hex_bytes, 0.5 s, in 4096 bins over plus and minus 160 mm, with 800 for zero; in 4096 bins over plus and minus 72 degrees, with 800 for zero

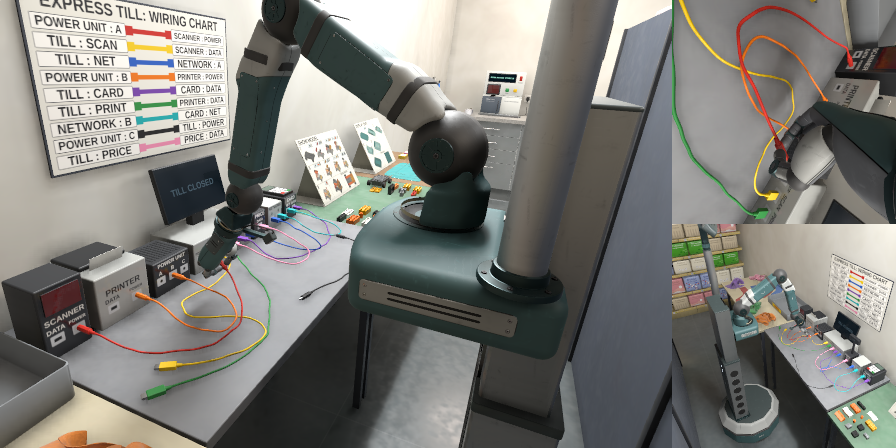R -253 467 896, -4 69 72, -70 49 -51, 2, tips 19 33 108, 19 55 109, 6 45 63. Base. Camera 1343, 2 36 93, 100 -5 0

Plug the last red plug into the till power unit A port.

61DB9677778C706587FFF80D82D7C88097D87C8800800800800800800
